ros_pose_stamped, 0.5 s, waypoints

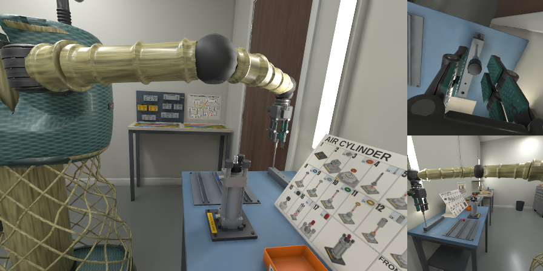R 946 -83 194, 0 0 -100, 100 -2 0, 33. Base. Camera 471 -862 376, 16 96 -22, 99 -15 6
pose: {position: {x: 0.9459, y: -0.0832, z: 0.1945}, orientation: {x: -0.714, y: -0.700, z: -0.002, w: 0.002}}
gripper: {position: 0.0327}
base: {forward: 0.0000, left: 0.0000, turn_left: 0.000}

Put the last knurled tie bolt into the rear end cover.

pose: {position: {x: 0.9460, y: -0.0835, z: 0.1942}, orientation: {x: -0.714, y: -0.700, z: -0.002, w: 0.001}}
gripper: {position: 0.0097}
